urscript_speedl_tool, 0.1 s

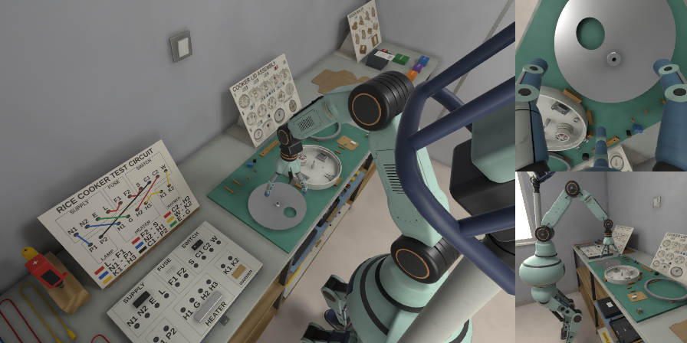R 133 858 716, 1 100 0, -91 0 41, 142, tips 0 -82 147, 70 41 146, -71 41 147. Base. Camera 967, 3 74 67, 100 -4 0

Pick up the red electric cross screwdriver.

speedl(in_tool([0.000, 0.000, 0.000, 0.00, 0.00, 0.00]), a=5)
rq_move(0)
set_thumb([0.000, 0.000, 0.000])
set_index([0.000, 0.000, 0.000])
set_middle([0.000, 0.000, 0.000])
set_base([0.000, 0.163, 0.00])
